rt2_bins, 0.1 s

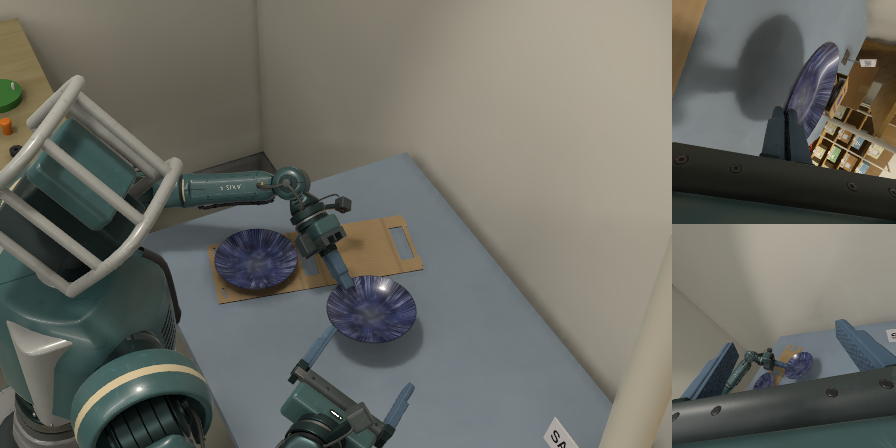R 314 -329 1248, 78 61 -8, 54 -75 -38, 110. L 505 109 875, 15 -80 -57, 10 -57 82, 2. Base. Camera -81 -1038 2289, 32 64 -70, 90 -43 1

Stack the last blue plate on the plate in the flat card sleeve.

0 128 128 128 128 128 128 0 120 144 129 129 128 130 255 128 128 128
